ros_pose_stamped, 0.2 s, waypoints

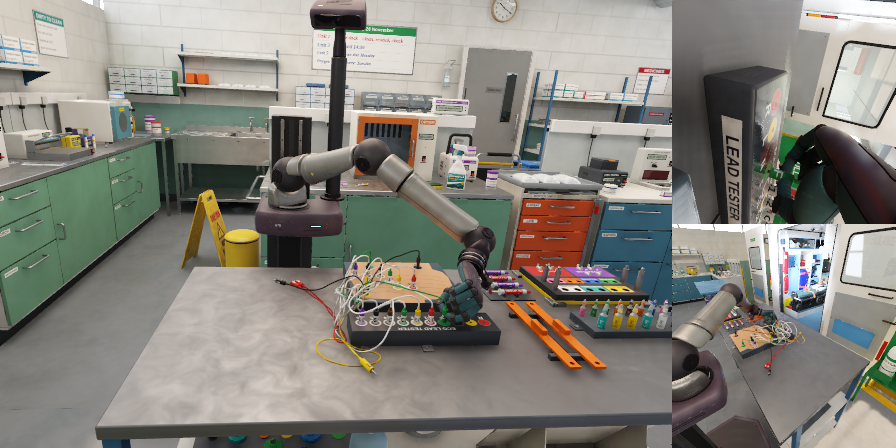R 615 356 57, 22 -82 -53, 96 26 -1, 0, tips 16 36 106, 18 56 109, 7 45 63, -10 43 55, -22 42 51. Base. Camera 1384 44 506, -95 8 -30, 7 100 5
pose: {position: {x: 0.6153, y: 0.3562, z: 0.0570}, orientation: {x: 0.529, y: 0.696, z: -0.297, w: 0.384}}
gripper: {position: 0.0000}
thumb: {thumb_x: 0.0163, thumb_y: 0.0363, thumb_z: 0.1058}
index: {index_x: 0.0184, index_y: 0.0561, index_z: 0.1089}
middle: {middle_x: 0.0068, middle_y: 0.0450, middle_z: 0.0630}
ring: {ring_x: -0.0100, ring_y: 0.0434, ring_z: 0.0554}
little: {little_x: -0.0219, little_y: 0.0420, little_z: 0.0508}
base: {forward: 0.0000, left: 0.0000, turn_left: 0.000}

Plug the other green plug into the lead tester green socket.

pose: {position: {x: 0.6132, y: 0.3565, z: 0.0441}, orientation: {x: 0.527, y: 0.698, z: -0.300, w: 0.381}}
thumb: {thumb_x: 0.0221, thumb_y: 0.0598, thumb_z: 0.0900}
index: {index_x: 0.0245, index_y: 0.0328, index_z: 0.0898}
middle: {middle_x: 0.0068, middle_y: 0.0450, middle_z: 0.0631}
ring: {ring_x: -0.0102, ring_y: 0.0431, ring_z: 0.0555}
little: {little_x: -0.0221, little_y: 0.0419, little_z: 0.0512}
